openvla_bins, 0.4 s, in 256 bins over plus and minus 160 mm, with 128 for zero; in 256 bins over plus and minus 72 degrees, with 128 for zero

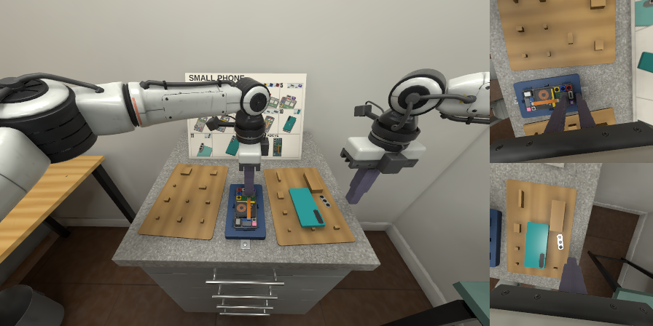R 272 87 443, 0 77 63, 100 -2 3, 0. L 12 68 511, 0 77 64, 1 -64 77, 23. Base. Head 0 40. Camera 418, 0 -76 -64

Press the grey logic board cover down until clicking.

128 128 128 128 128 128 1 128 137 137 128 128 128 47 128 128 128 128 128
